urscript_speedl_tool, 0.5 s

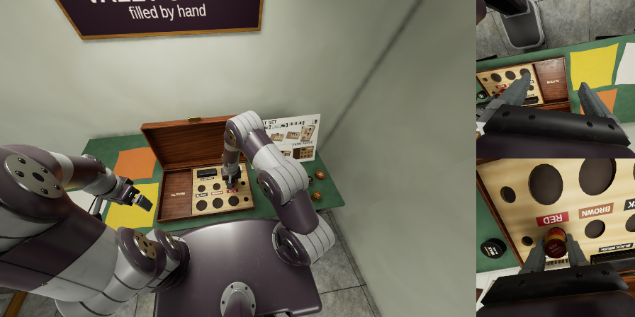R -35 790 396, -1 100 1, -99 -1 -14, 41. L -360 545 189, -1 100 1, -98 -1 21, 94. Base. Head -8 55. Camera 1670, 0 82 57, 100 0 0

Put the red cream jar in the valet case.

speedl(in_tool([0.000, 0.001, 0.022, 0.00, 0.00, 0.00]), a=5) # right
rq_move(157) # right
speedl(in_tool([0.000, 0.000, 0.000, 0.00, 0.00, 0.00]), a=5) # left
rq_move(0) # left
set_base([0.000, 0.000, 0.000])
set_head([0.00, 0.00])
